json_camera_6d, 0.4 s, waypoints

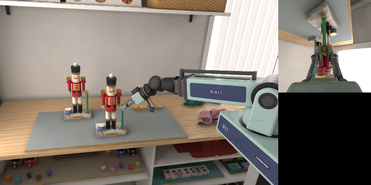R -77 74 1176, -74 51 45, -30 35 -89, 18. Base. Camera 705, 6 -92 -38
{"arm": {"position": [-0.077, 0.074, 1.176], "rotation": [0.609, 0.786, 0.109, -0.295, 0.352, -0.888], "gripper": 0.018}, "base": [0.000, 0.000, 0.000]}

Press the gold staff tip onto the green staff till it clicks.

{"arm": {"position": [-0.077, 0.074, 1.176], "rotation": [0.623, 0.775, 0.102, -0.293, 0.353, -0.889], "gripper": 0.028}, "base": [0.000, 0.000, 0.000]}
